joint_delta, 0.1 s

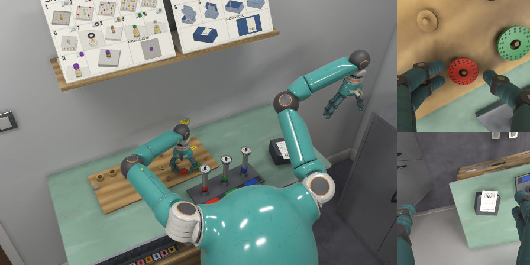R joints 133 23 78 88 61 115 -4, 341 -490 405, 0 0 -100, 0 100 0, 126, tips 0 -75 146, 12 74 147, -12 74 147. L joints 93 47 -76 84 -92 82 -57, 542 128 36, 0 0 -100, -40 -92 0, 50, tips 0 34 146, 12 -33 146, -12 -33 147. Torso joints 450. Base. Camera -671 374 1376, 72 -19 -67, -26 -96 -1

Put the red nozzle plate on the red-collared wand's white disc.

L494498497500494493501501t500500500i500500500m500500500 B500500500
